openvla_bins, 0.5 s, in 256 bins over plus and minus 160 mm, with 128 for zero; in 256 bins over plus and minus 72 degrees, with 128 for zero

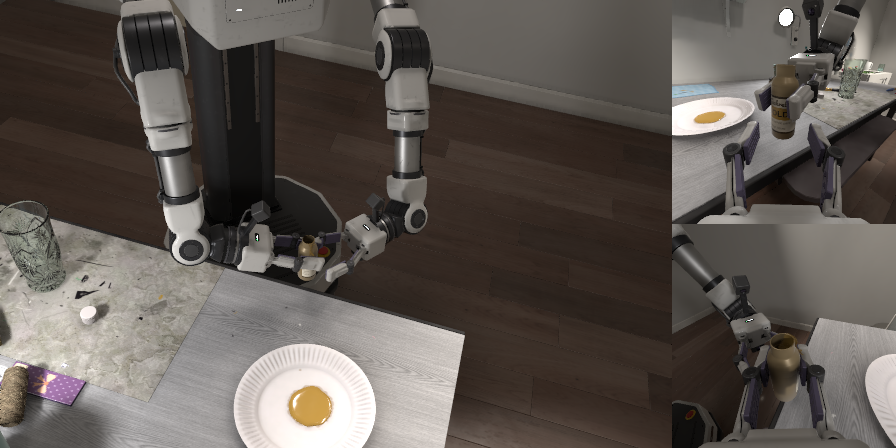R -40 54 1117, 94 12 33, 15 71 -69, 31. L -30 69 1157, -79 40 -47, -61 -59 53, 62. Camera 939, 7 -70 -71

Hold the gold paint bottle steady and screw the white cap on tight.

128 128 128 128 128 128 58 106 140 114 128 128 128 165
